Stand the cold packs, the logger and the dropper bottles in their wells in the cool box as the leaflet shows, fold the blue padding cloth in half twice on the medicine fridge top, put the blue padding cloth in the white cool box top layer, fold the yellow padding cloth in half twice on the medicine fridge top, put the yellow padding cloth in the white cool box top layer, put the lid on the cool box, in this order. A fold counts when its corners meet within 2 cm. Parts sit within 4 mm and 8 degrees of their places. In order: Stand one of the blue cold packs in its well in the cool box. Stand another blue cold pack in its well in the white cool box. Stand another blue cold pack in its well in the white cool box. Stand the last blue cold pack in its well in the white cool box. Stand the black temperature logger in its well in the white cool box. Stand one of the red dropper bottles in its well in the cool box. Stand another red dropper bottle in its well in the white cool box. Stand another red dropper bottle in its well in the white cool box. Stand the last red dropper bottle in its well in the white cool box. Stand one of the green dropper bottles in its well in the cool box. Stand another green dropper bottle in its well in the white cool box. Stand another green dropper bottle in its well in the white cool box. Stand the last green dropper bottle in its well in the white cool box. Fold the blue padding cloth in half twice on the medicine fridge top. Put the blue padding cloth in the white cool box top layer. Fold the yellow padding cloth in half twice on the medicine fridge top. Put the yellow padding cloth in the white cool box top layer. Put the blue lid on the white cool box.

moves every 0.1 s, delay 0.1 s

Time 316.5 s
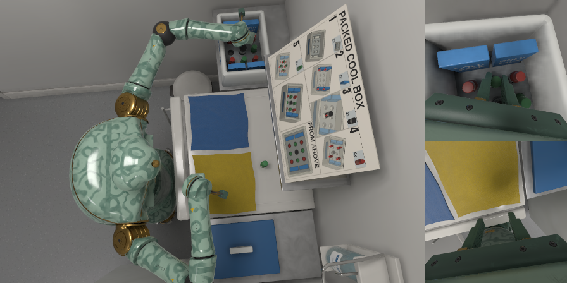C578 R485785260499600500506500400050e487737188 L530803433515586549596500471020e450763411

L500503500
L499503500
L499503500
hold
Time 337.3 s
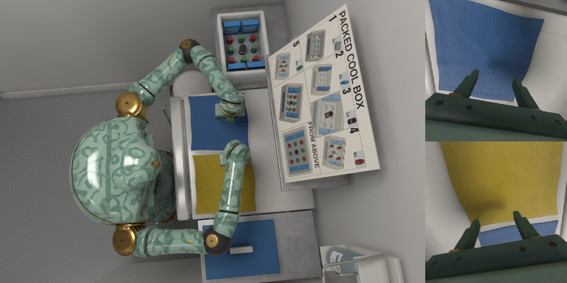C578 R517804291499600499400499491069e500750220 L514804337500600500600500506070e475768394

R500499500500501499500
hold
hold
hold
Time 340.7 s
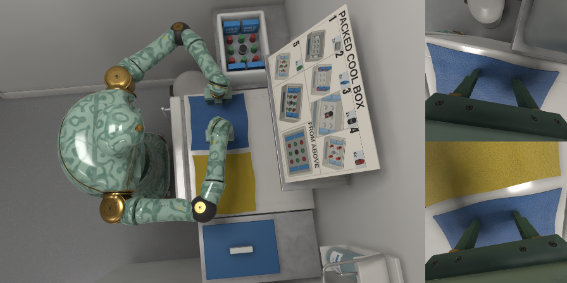C578 R504818316500600500400500494069e489758245 L503819360500600500600500506070e464777419

R499502500 L499502500
R499502500 L500503499
R499502500 L500502499
R499502500 L499502500
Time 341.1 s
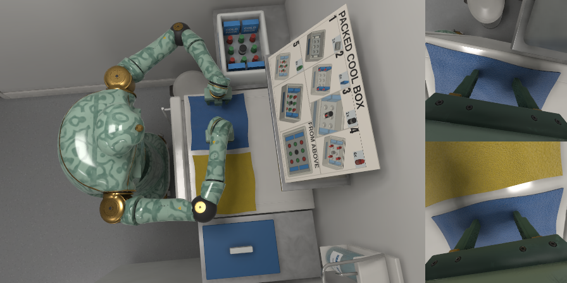C578 R504819316500600500400500494069e489758245 L503820360500600500600500506070e464778419

R499503500
R500503500 L499502500
hold
hold
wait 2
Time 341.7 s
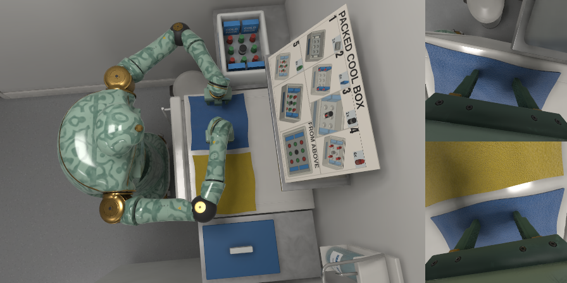C578 R504819316500600500400500494069e490759245 L503820360501600500600499506070e464778419

R500502500500500500493 L499502500500500501492
hold
hold
hold
R499503500500500500494 L500502500500500500495
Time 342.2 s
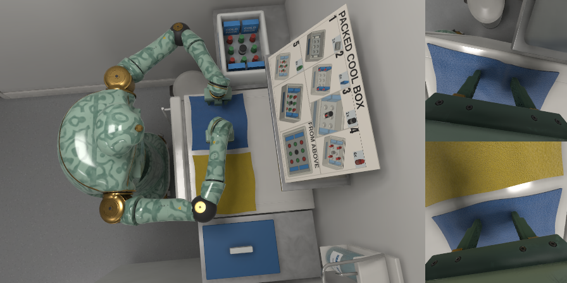C578 R504819316500600501400500494063e490759245 L503820360500600500600500506062e464778419

hold
R500502500500500500494 L500502500500500501493
hold
R500502500500500500493 L499502500500500500494
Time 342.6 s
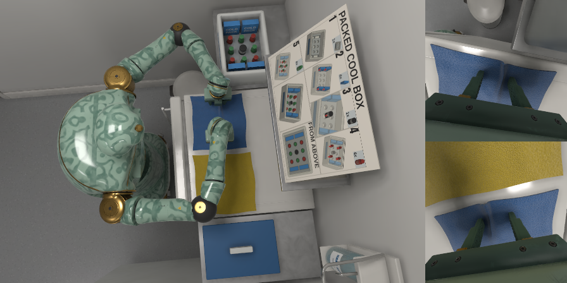C578 R504819316500600501400500494051e490759245 L503820360500600500600500506051e464778419

hold
R500502499499500500494 L499502500500500500493
R500503499
R500503500500500500494 L500503500500500501494
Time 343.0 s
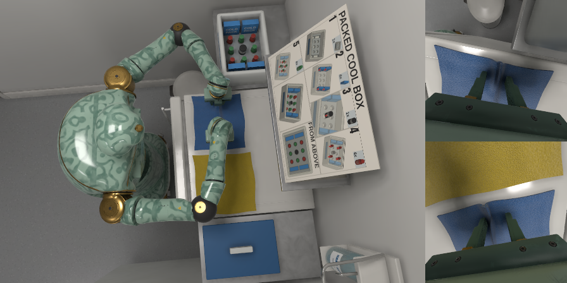C578 R504819316500600500400500494039e490759245 L503820360501600500600499506038e464778419

R500502500
R500502500500500500493 L500502501500500500494
hold
R500503499500500500494 L499502500500500500493
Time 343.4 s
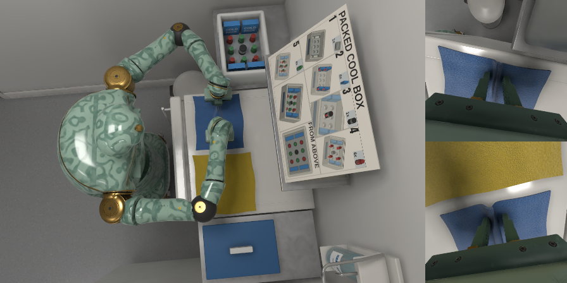C578 R504819316500600500400500494027e490759245 L503820360500600500600500506027e464778419

hold
R500502500500500500493 L500503500500500501494
hold
R500503500500500500492 L500502500500500500492
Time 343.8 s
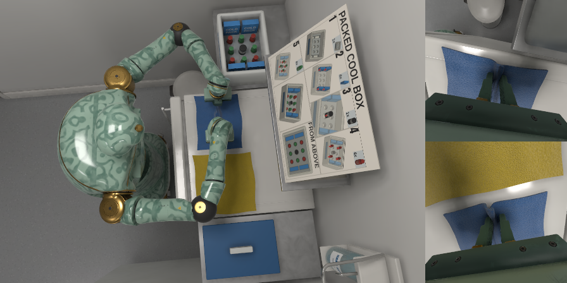C578 R504819316500600501400500494016e490759245 L503820360500600500600500506016e464778419

R500503499500500500492 L500502500500500500492
R500503499499500500495 L500502501500500500495
R500503500499500500495 L500503500500500500495
R500502500500500500495
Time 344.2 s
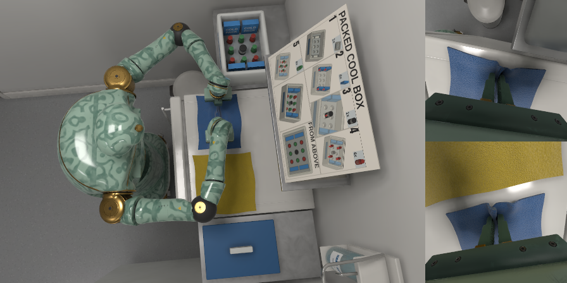C578 R504819316500600501400500493009e490759245 L503820360500600500600500506007e464778419

R500503499500500500495 L499502501
R500503499
hold
L500502500
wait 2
R500502499500500500510 L500502500500500501510
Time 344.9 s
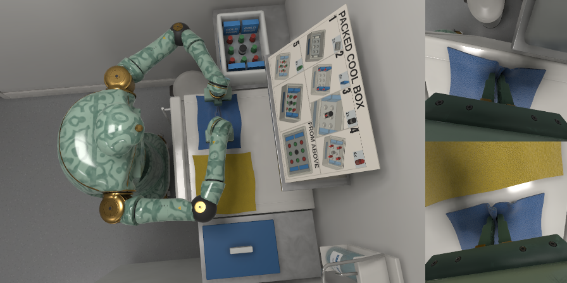C578 R504819316500600500400500494009e490759245 L503820360500600500600500506007e464778419

R500502499500500500507 L500502500500500501508
hold
hold
R500502500
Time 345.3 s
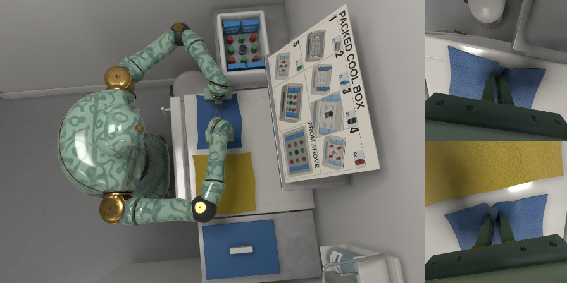C578 R504819316500600501400500493017e490759245 L503820360500600500600500506007e464778419

hold
R500502500500500500509 L499501501500500500511
hold
L500502500
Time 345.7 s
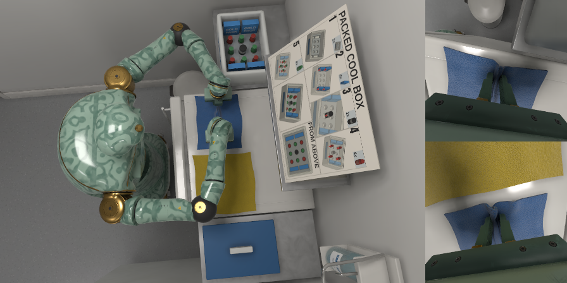C578 R504819316500600501400500493021e490759245 L503820360500600500600500506020e464778419

hold
R500502499499500500511 L500501500500500500510
hold
hold
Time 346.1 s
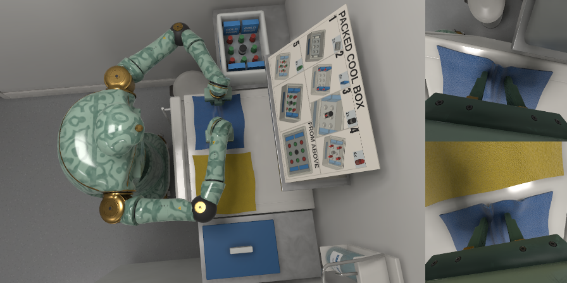C578 R504819316500600500400500493036e489759245 L503820360500600500600500506036e464778419

L500502500
R499502500500500500510 L500502500500500500510
hold
hold
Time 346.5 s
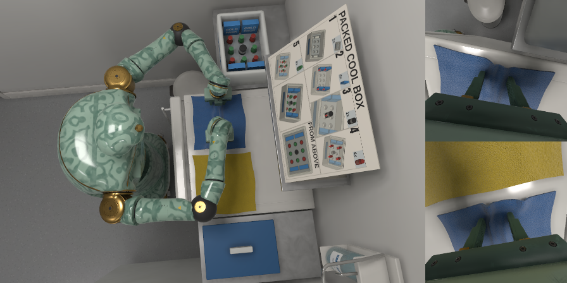C578 R504819316500600500400500493046e489759245 L503820360500600500600500506046e464778419

hold
R500501500500500500510 L499501500500500500510
hold
R500502500
hold
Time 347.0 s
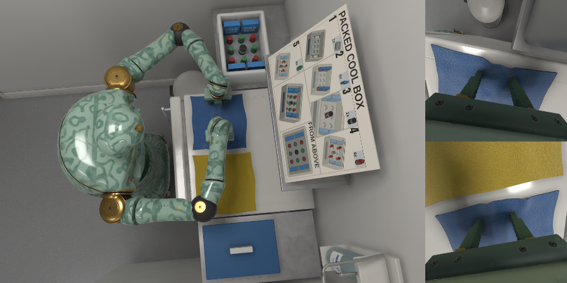C578 R504819316500600500400500493056e489759245 L503820360500600500600500506055e464778419

R500501499500500500510 L500502500500500500511
hold
R500502500
hold
R500502500500500500508 L500501501500500501508
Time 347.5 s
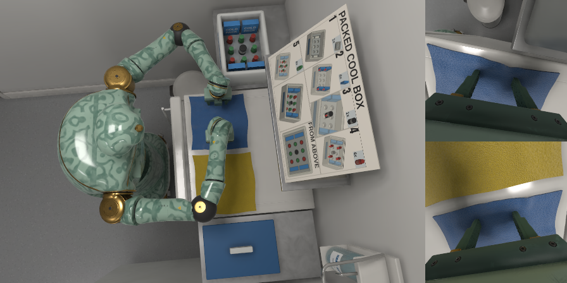C578 R504819316500600500400500493066e490759245 L503820360501600500600500506066e464778419

hold
R499501500
L499502500
R499502500500500500507 L499502500501499500507
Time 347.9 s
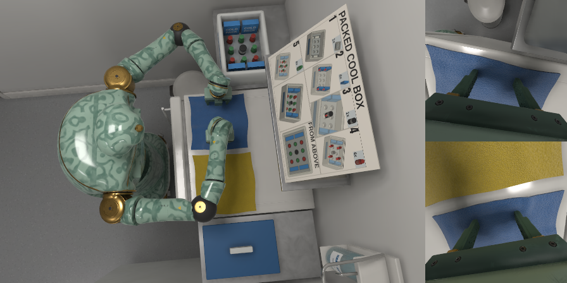C578 R504819316500600500400500493073e489759245 L503820360500600500600500506073e464778419

L500501500
L500501500500500500500
R500501499
hold
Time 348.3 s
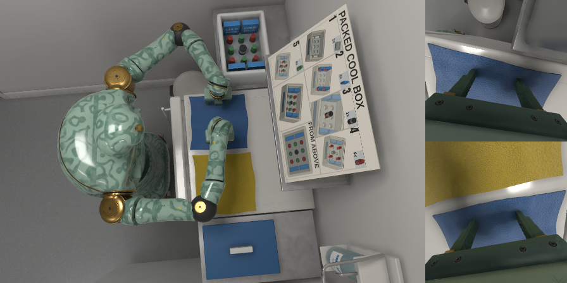C578 R504819316500600500400500493079e490759245 L503820360500600500600500507080e464778419

R500502500 L500502500
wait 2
R500499500 L500499500
R500497500 L500497500
R500496500 L500496500
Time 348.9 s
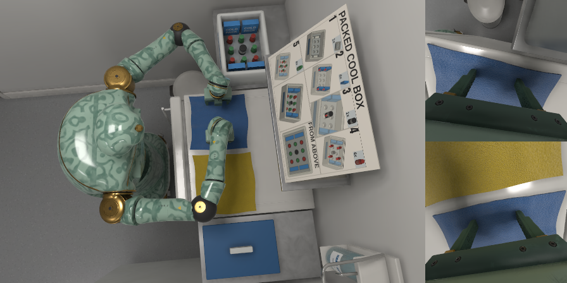C578 R504819316500600500400500493080e489759245 L503820360500600500600500506080e464778419

R499496500 L499496500
R497497500500501499500 L500497500
R496498500500502499500 L501499500500501500500
hold
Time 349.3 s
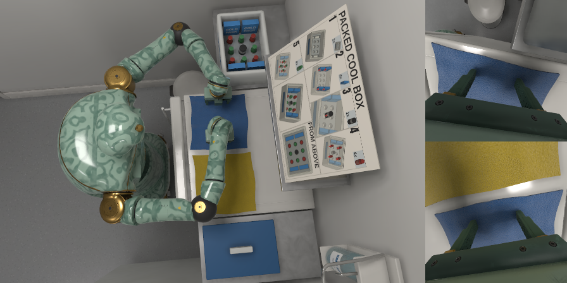C578 R504818316500600500400500493080e489758245 L503818360500600500600500506080e464777419

R499500500
hold
R499500500500500500470 L499499500500500500470
hold
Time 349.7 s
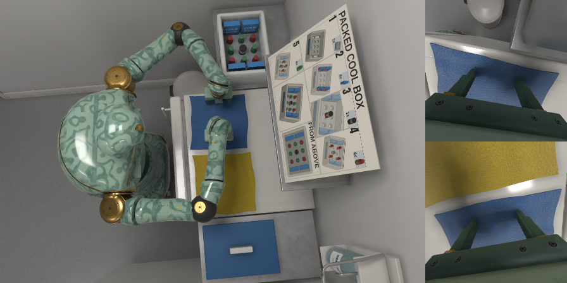C578 R503818316501600500400501495080e489758245 L503818360500600500600500505080e464777419

hold
hold
R500499500500500500484 L500500499500500500484
hold
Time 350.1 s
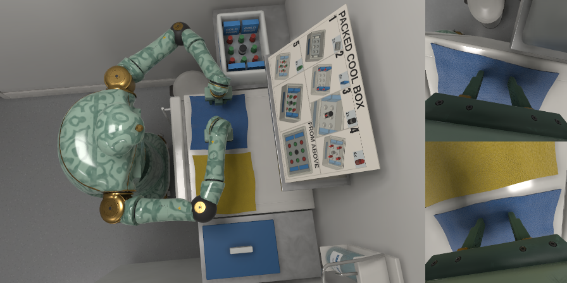C578 R503818316501600500400501495037e489758245 L503818360500600500600500506037e464777419

L499500500
R499500500
hold
hold
hold
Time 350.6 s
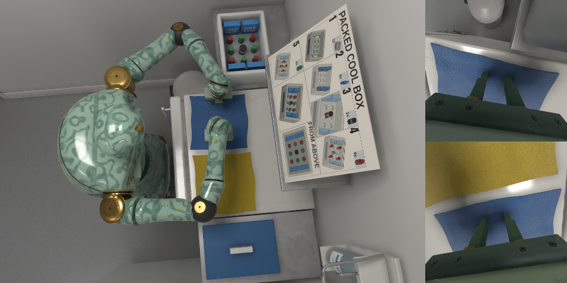C578 R503818316500600500400501495034e489758245 L503818360500600500600500506034e464777419

hold
R500501500 L500501500
R500502500 L500502500
R499503500 L499503500
R499503500 L499503500
R499503500 L499502500
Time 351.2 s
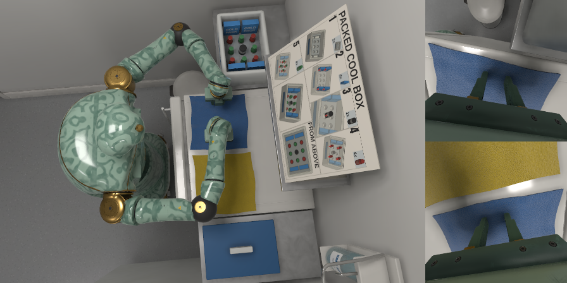C578 R503819316500600500400501495034e489758245 L503820360500600500600500505034e464777419

L499502500
R499503500
L499502500
hold
R500502500
hold
R499502500500500500494 L499502500500500501493
hold
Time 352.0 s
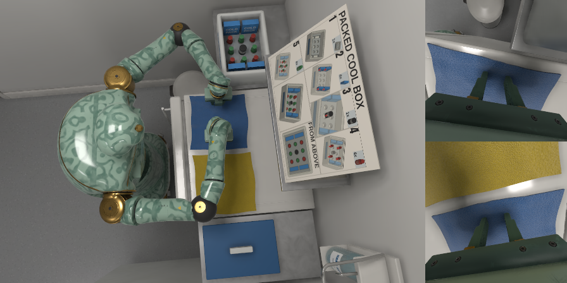C578 R503819316501600500400501495034e489759245 L503820360500600500600500505034e464778419

R500502500500500500494
hold
R500503500499500500495 L500502500500500500495
hold
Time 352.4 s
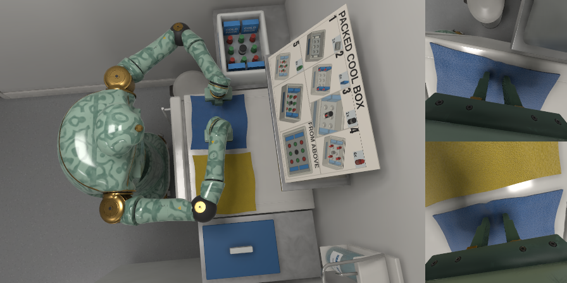C578 R503819316501600500400501495028e489759245 L503820360500600500600500505028e464778419

R500502500500500500500
hold
R500502500500500500494 L499503500500500501495
hold
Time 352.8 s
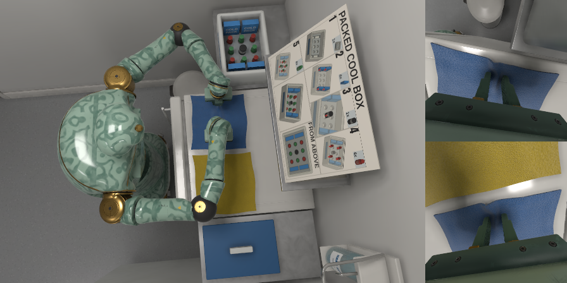C578 R503819316501600500400501495024e489759245 L503820360500600500600500505023e464778419

L499502500
R500503499
R500503499500500500495 L500502500500500500494
R500502500
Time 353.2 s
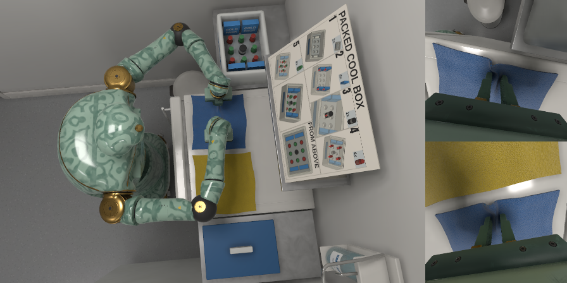C578 R503819316501600500400501495018e489759245 L503820360500600500600500505018e464778419

hold
L499503500
R499503500500500500493 L499503500500500501494
R499503500500500500493 L500502500500500501494
hold
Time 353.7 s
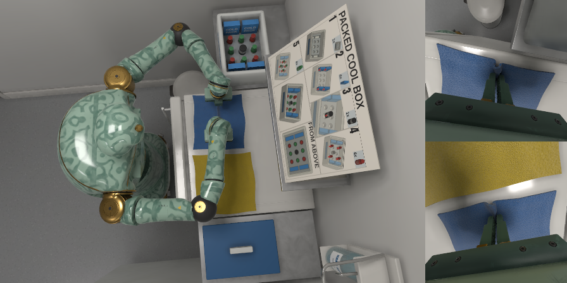C578 R503819316501600500400501495006e489759245 L503820360500600500600500505006e464778419

R499502499
hold
R500503500500500501490 L499502500500500500490
hold
R499502500
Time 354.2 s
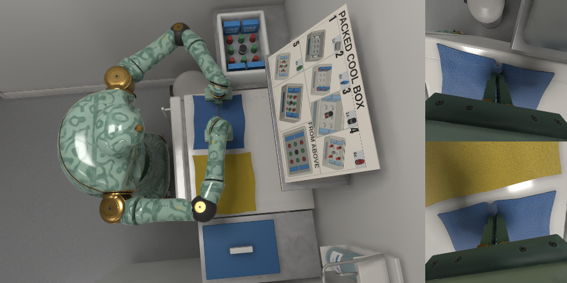C578 R503819316501600500400501495005e490759245 L503820360500600500600500505004e464778419

L500503500
hold
hold
R500503500
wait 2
R500496500 L499495500
R500488500 L499488500
R500478500 L500478500
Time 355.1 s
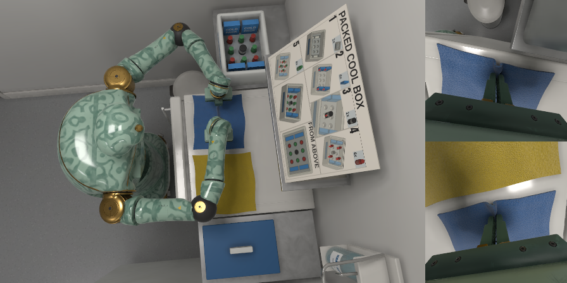C578 R503819316500600500400500495005e489758245 L503820360500600500600500506004e464777419

R501471500 L501471500
R503469500 L503469500
R506470500 L506470500
R509471501 L510471500
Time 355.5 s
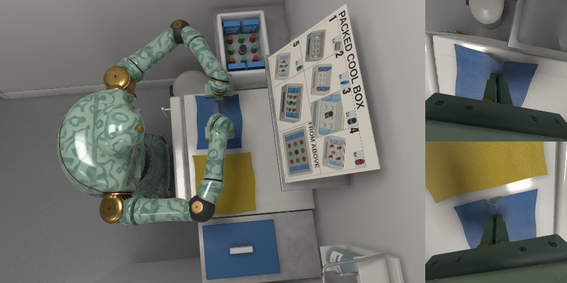C578 R504810316500600500400500495005e488752245 L504810360500600500600500505004e465771418

R512472501 L512473500
R516475501 L516475501
R520478501 L519478501
R521482501 L520482501
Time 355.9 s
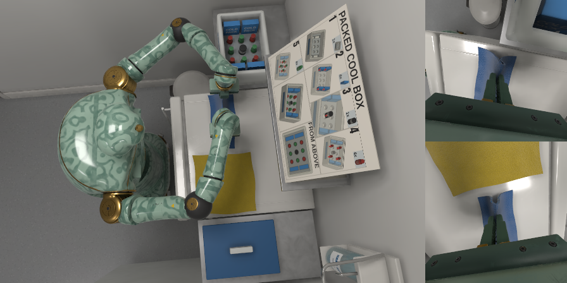C578 R509797317500600500400500495005e485745248 L509797361499600500600501505004e467763414

R518485502 L518486501
R514489501 L514489501
R509493500499500499500 L509493500
R504497500 L504496500
